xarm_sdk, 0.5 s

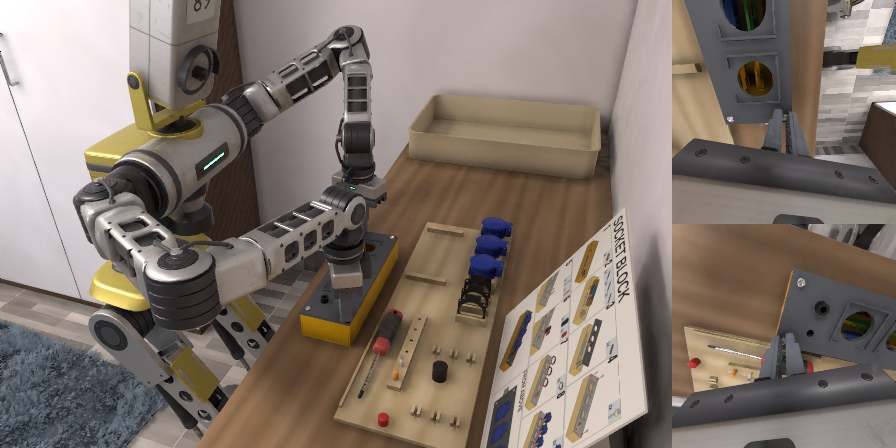R 413 -119 71, 0 0 -100, -43 90 0, 7. L 350 161 71, 0 0 -100, -95 31 0, 7. Base. Camera 675 -836 707, -31 80 -51, 94 34 -4
right.set_servo_cartesian([412.7, -119.4, 71.1, 179.9, 0.1, -154.5])
right.set_gripper_position(55)
left.set_servo_cartesian([350.1, 161.2, 71.1, -179.9, 0.1, -108.4])
left.set_gripper_position(56)
base.move(0.0, 0.0, 0.0)

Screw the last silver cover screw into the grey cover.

right.set_servo_cartesian([412.7, -119.4, 70.1, 179.9, 0.1, -214.9])
right.set_gripper_position(0)
left.set_servo_cartesian([350.9, 161.1, 70.1, -180.0, 0.2, -170.7])
left.set_gripper_position(0)
base.move(-0.1, 0.0, 0.0)
